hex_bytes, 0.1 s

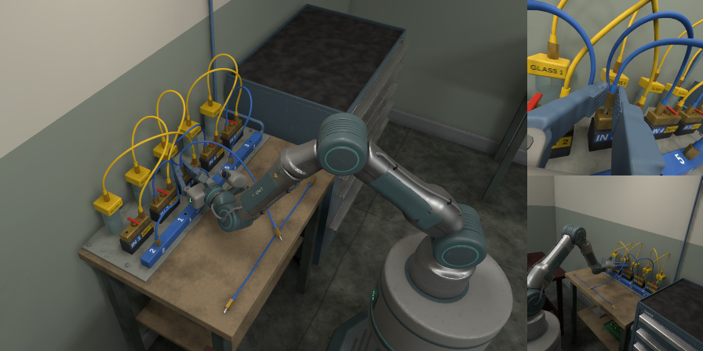R -209 936 986, -66 0 76, 76 -1 65, 12. Base. Camera 1051, 2 70 71, 100 -3 0

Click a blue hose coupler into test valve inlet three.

7D5803803800800800FF0800800800
